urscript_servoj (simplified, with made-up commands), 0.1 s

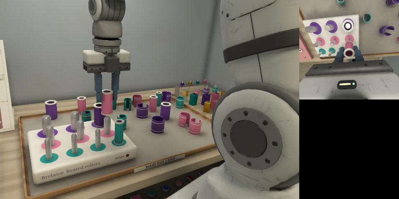R joints 3 15 123 -1 41 9, 479 -25 163, 1 -1 -100, -20 -98 0, 31. Torso joints 512. Camera -19 276 376, 69 -63 -35, -66 -75 7
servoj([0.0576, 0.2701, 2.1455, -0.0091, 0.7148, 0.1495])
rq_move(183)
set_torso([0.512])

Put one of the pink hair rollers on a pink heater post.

servoj([0.0600, 0.2871, 2.1478, -0.0093, 0.6959, 0.1475])
rq_move(201)
